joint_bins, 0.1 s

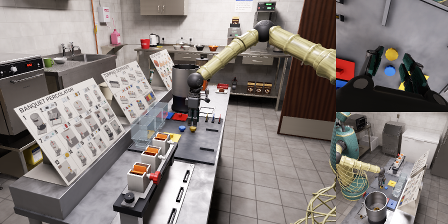R joints 122 47 36 101 -72 -58 -136, 745 -354 78, 0 0 -100, 8 100 0, 52. Torso joints 616. Base. Camera 642 829 614, 19 -91 -38, -98 -21 0

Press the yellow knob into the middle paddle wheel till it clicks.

124 129 129 128 125 129 129 118 129 128 128 128
